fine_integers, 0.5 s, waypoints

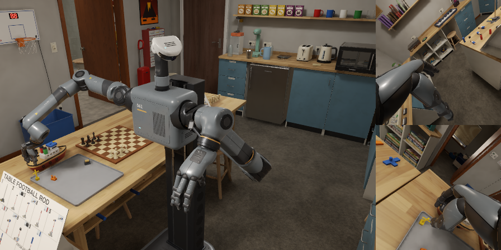R 438 -591 124, 0 -1 -100, 13 -99 1, 29, tips 17 24 123, 26 70 125, 6 69 125, -13 40 67. L 418 440 404, 0 0 -100, -100 0 0, 96, tips 17 13 122, 29 -106 123, 6 -107 125, -18 -107 121. Base. Camera 938 837 914, -72 -56 -42, -62 79 0
43754,-59062,12424,31255,2082,-8,2901,1660,2399,12333,2558,6956,12461,560,6944,12467,-1310,4017,6657,41802,44000,40430,22212,-22209,1,9600,1685,1264,12196,2906,-10598,12349,560,-10691,12459,-1799,-10702,12099,0,0,0

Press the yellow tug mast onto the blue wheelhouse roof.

43965,-58902,9639,31209,2447,31,2877,1635,2364,12345,2532,6969,12507,560,6924,12481,-1310,4014,6583,41778,43967,40445,22213,-22211,2,9600,1686,1264,12196,2906,-10598,12349,560,-10691,12459,-1799,-10702,12099,0,0,-2
